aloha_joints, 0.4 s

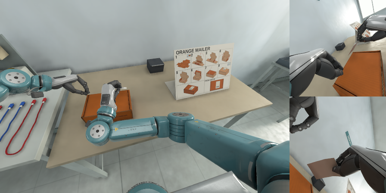R joints 58 -4 -82 90 -54 -108 66, 546 14 183, 77 -43 -46, 50 -3 86, 0, tips 15 41 124, 21 51 125, 4 50 125. L joints 89 51 -86 83 124 -39 -29, 597 174 149, -2 -42 -91, -70 65 -29, 0, tips 15 -41 124, 22 -51 125, 5 -49 125. Torso joints 259. Base. Head -14 47. Camera 165 -20 514, 66 -17 -73, -25 -97 0
[1.554, 0.889, -1.509, 1.445, 2.172, -0.681, -0.500, 0.00, 0.015, -0.041, 0.124, 0.022, -0.051, 0.125, 0.005, -0.049, 0.125, 1.018, -0.073, -1.437, 1.575, -0.937, -1.881, 1.159, 0.00, 0.015, 0.041, 0.124, 0.021, 0.051, 0.125, 0.004, 0.050, 0.125, 0.259, 0.000, 0.000, 0.000, -0.249, 0.820]

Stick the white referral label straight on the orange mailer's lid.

[1.553, 0.887, -1.509, 1.444, 2.171, -0.679, -0.500, 0.00, 0.016, -0.044, 0.123, 0.021, -0.049, 0.124, 0.005, -0.048, 0.124, 1.036, -0.257, -1.444, 1.320, -0.923, -1.848, 1.227, 0.00, 0.016, 0.056, 0.118, 0.021, 0.042, 0.121, 0.005, 0.045, 0.122, 0.260, 0.000, 0.000, 0.000, -0.251, 0.819]
